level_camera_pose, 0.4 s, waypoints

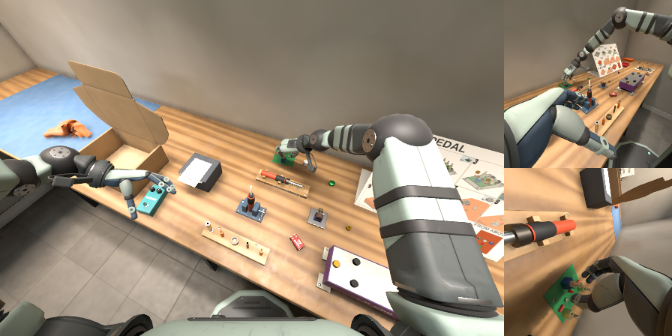R 145 583 530, 14 91 40, -95 1 31, 31, tips 13 19 105, 20 62 105, 5 62 105, -8 34 56. L -238 419 224, 51 66 -56, -74 1 -67, 81, tips 13 10 103, 18 -89 104, 3 -89 105, -11 -90 102. Base. Head 0 52. Camera 644, 0 78 62, 100 0 0
R536646383514591540405501531031t500500500i500500500m500500500r500500500 L440605306551566444426501433081t500500500i500500500m500500500r500500500 B500500500 E500500

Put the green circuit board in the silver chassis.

R534656385514591540405501531030t500499500i500498500m500499500r500500499
